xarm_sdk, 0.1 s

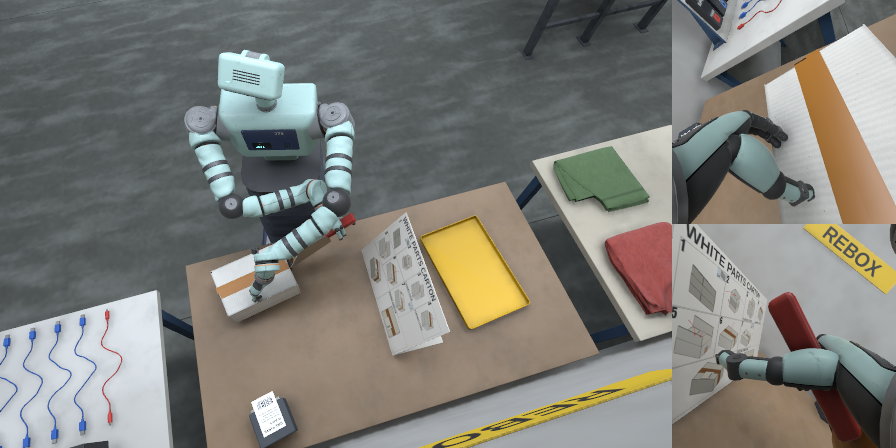R 396 249 184, 43 34 -84, 79 31 53, 11, tips 73 10 85, 18 33 58, 5 34 62. L 559 -34 137, -25 15 -96, -74 61 28, 60, tips 13 -3 104, 18 -76 105, 3 -75 105. Base. Camera 957 247 1480, -43 -2 -90, 1 100 -2
right.set_servo_cartesian([395.5, 249.2, 183.9, 148.0, -7.6, 116.4])
right.set_gripper_position(116)
right.move_thumb(73.3, 9.6, 84.6)
right.move_index(17.9, 32.7, 58.0)
right.move_middle(4.9, 33.8, 62.2)
left.set_servo_cartesian([558.7, -33.6, 136.7, 163.5, -2.5, -129.0])
left.set_gripper_position(636)
left.move_thumb(12.6, -2.7, 104.4)
left.move_index(17.5, -75.7, 105.3)
left.move_middle(3.2, -75.5, 105.1)
base.move(0.0, 0.0, 0.0)

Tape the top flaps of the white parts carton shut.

right.set_servo_cartesian([385.2, 275.7, 189.3, 147.9, -9.0, 115.4])
right.set_gripper_position(119)
right.move_thumb(72.3, 11.9, 85.7)
right.move_index(17.5, 35.2, 51.8)
right.move_middle(4.3, 36.3, 54.3)
left.set_servo_cartesian([557.1, -31.0, 128.3, 162.0, -2.8, -128.8])
left.set_gripper_position(692)
left.move_thumb(12.7, -2.6, 104.0)
left.move_index(17.1, -75.3, 105.3)
left.move_middle(3.2, -85.5, 107.1)
base.move(0.0, -0.1, 0.0)
